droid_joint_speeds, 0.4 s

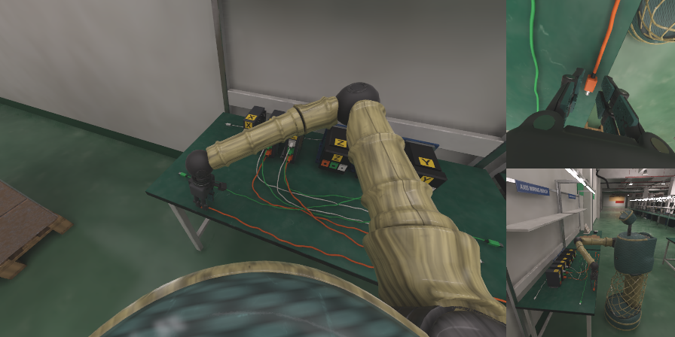R joints 97 19 71 118 -98 -66 40, 564 125 51, 8 13 -99, -86 50 0, 32. Torso joints 633. Base. Head -8 47. Camera 129 -11 682, 68 -9 -73, -14 -99 0

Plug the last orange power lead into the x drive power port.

[-0.05, 0.02, -0.06, 0.04, -0.11, 0.04, 0.07, 0.71, -0.015, 0.000, 0.000, 0.000, 0.00, 0.00]
